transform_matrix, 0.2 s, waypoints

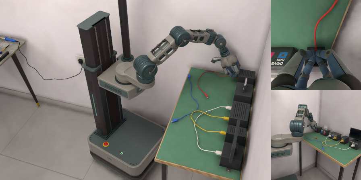R 616 417 61, 47 12 -87, 42 84 34, 1, tips 0 -11 160, 12 0 160, 0 9 157, -8 0 158. Camera 1088 -1202 1401, -46 58 -67, 81 59 -6
matrix: -0.772 0.424 0.474 0.616 0.533 0.838 0.117 0.417 -0.347 0.343 -0.873 0.061; gripper: 0.001; thumb: 0.000 -0.011 0.160; index: 0.012 0.000 0.160; middle: 0.000 0.009 0.157; ring: -0.008 0.000 0.158

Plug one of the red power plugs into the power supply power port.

matrix: -0.733 0.386 0.561 0.625 0.543 0.828 0.139 0.419 -0.411 0.406 -0.816 0.063; gripper: 0.000; thumb: 0.000 0.020 0.138; index: -0.031 0.000 0.125; middle: 0.000 -0.029 0.126; ring: 0.031 0.000 0.126
